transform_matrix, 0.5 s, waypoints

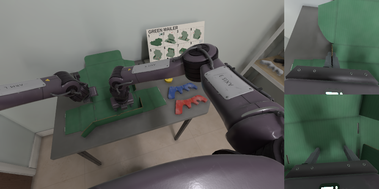R 526 -33 17, 20 1 -98, 3 -100 0, 80. L 633 136 70, 58 2 -81, 3 -100 -1, 2. Base. Head -17 53. Camera 125 -21 650, 58 -18 -80, -30 -96 0
right matrix: 0.979 0.029 0.201 0.526 0.028 -1.000 0.006 -0.033 0.201 -0.001 -0.980 0.017; gripper: 0.080
left matrix: 0.812 0.028 0.583 0.633 0.019 -1.000 0.022 0.136 0.583 -0.006 -0.812 0.070; gripper: 0.002
base: 0.000 0.000 0.000
head: -0.301 0.920

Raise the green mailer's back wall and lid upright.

right matrix: 0.978 0.013 0.208 0.528 0.013 -1.000 0.000 -0.034 0.208 0.003 -0.978 0.006
left matrix: 0.792 0.009 0.611 0.580 0.007 -1.000 0.006 0.132 0.611 0.000 -0.792 0.044; gripper: 0.000
base: 0.000 0.000 0.001
